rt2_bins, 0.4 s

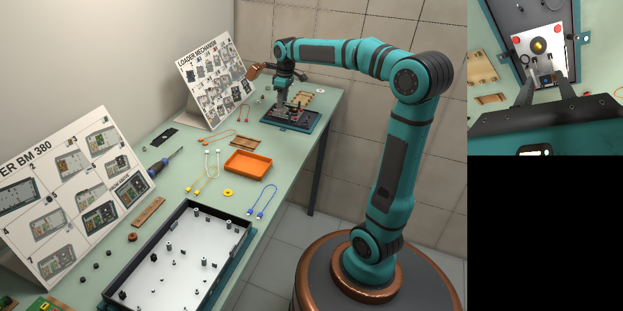R 632 -59 917, 0 0 -100, -44 90 0, 43. Base. Camera -303 898 1613, 64 -49 -59, -60 -80 0

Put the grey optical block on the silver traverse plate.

0 128 128 127 128 128 128 183 128 128 128
